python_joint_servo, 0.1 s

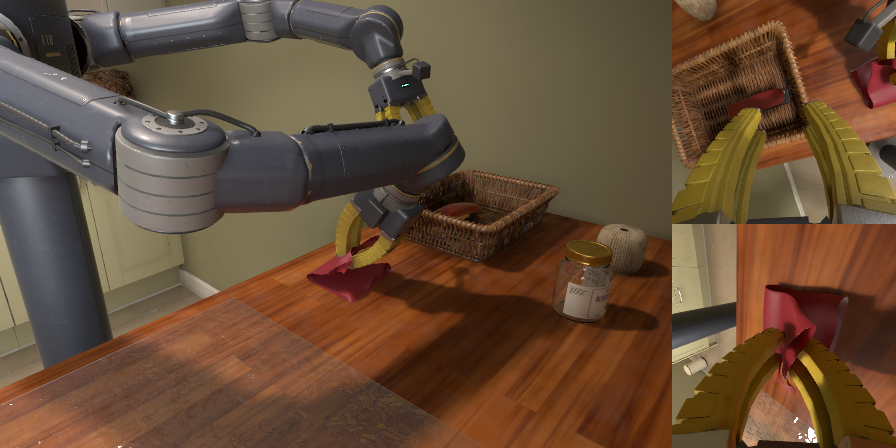R joints 71 43 -77 75 147 -115 25, 590 -278 43, -38 39 -84, 58 -60 -54, 1. L joints 99 2 -104 63 -99 65 -23, 748 -141 178, 29 -34 -90, -90 -41 -13, 46. Camera 458 -991 397, 14 92 -38, 99 -15 -1
right.servo_j([1.246, 0.755, -1.346, 1.314, 2.571, -2.014, 0.443])
right.gripper.move(0.001)
left.servo_j([1.721, 0.027, -1.817, 1.101, -1.722, 1.138, -0.409])
left.gripper.move(0.046)

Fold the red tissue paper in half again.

right.gripper.move(0.000)
left.gripper.move(0.045)
